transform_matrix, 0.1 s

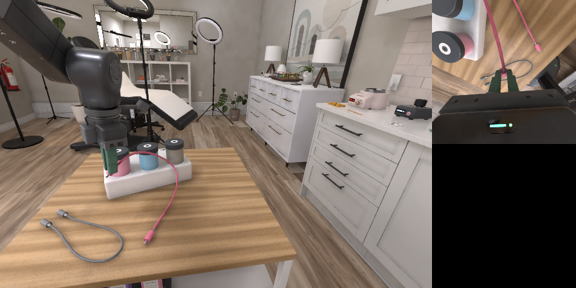R 524 2 964, 2 8 -100, -65 -76 -7, 13. Base. Camera 115 -272 1215, 92 4 -40, 5 -100 3
matrix: 0.760 -0.650 0.017 0.524 -0.649 -0.756 0.082 0.002 -0.041 -0.074 -0.996 0.964; gripper: 0.013
base: 0.000 0.000 0.000

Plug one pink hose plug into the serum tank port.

matrix: 0.764 -0.634 0.121 0.539 -0.635 -0.772 -0.036 0.023 0.116 -0.049 -0.992 0.986; gripper: 0.000
